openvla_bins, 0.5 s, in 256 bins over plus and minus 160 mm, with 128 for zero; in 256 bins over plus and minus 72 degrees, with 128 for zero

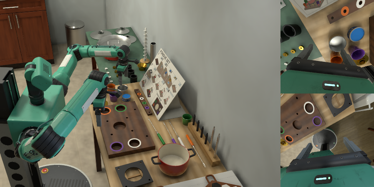R -187 106 1579, -2 81 58, -4 58 -81, 110. L -115 -98 2238, -2 81 58, -29 55 -78, 98. Base. Camera 1309, 2 -81 -58

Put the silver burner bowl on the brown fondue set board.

128 128 128 128 128 128 255 125 146 103 128 128 128 227 128 128 128
